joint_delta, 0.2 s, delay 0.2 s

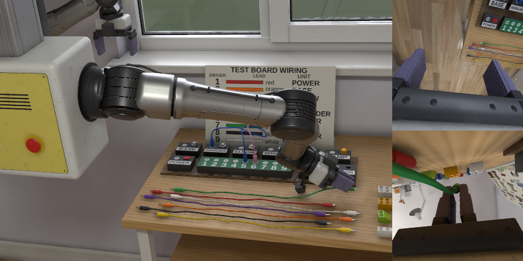R joints 51 72 -96 85 23 -80 -45, 384 -690 59, 1 -86 -51, 100 2 0, 10. L joints 83 11 -64 91 83 -115 78, 506 -7 399, 0 0 -100, 0 -100 0, 94. Torso joints 491. Base. Camera -1072 -758 974, 85 28 -45, 27 -96 -9

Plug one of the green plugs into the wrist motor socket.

R591575618603809455404490 B500500500
